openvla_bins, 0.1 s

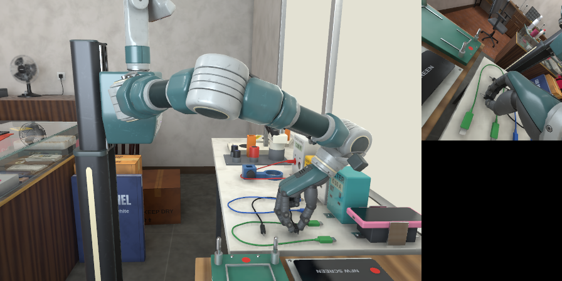R 191 189 676, 0 98 19, -100 -1 5, 5, tips 15 37 124, 24 57 125, 7 57 125, -10 41 61, -21 40 55. Base. Camera 358, 1 -97 -22

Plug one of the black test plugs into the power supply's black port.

129 120 114 126 119 122 0 128 128 128 128 128 128 128 128 128 128 128 127 128 128 128 128 128 128
